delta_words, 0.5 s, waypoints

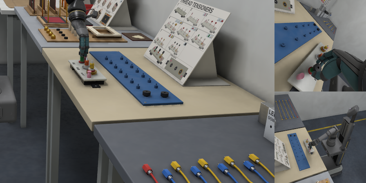R -169 401 1645, 0 100 1, 32 1 -95, 26, tips 14 19 104, 20 59 106, 5 57 106. Base. Camera 470, 3 31 95, 100 -8 0

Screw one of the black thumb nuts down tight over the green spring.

R down 1 near 1 ccw 65 open 1t499501500i500500499m500502500 B500500500
